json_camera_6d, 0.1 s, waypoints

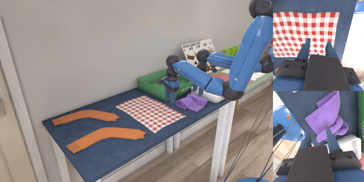R 371 1 1275, 0 88 48, -42 -44 79, 45. L 191 42 1203, 0 88 48, 42 44 -80, 45. Base. Camera 1477, -4 -91 -41
{"right": {"position": [0.371, 0.001, 1.275], "rotation": [-0.908, 0.200, -0.369, -0.420, -0.440, 0.794], "gripper": 0.045}, "left": {"position": [0.191, 0.042, 1.203], "rotation": [0.908, -0.201, 0.368, 0.419, 0.437, -0.796], "gripper": 0.045}, "base": [0.000, 0.000, 0.000]}

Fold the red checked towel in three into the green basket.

{"right": {"position": [0.368, 0.003, 1.278], "rotation": [-0.910, 0.199, -0.364, -0.415, -0.434, 0.800], "gripper": 0.045}, "left": {"position": [0.188, 0.044, 1.205], "rotation": [0.905, -0.205, 0.373, 0.426, 0.433, -0.794], "gripper": 0.045}, "base": [0.080, 0.041, 0.175]}
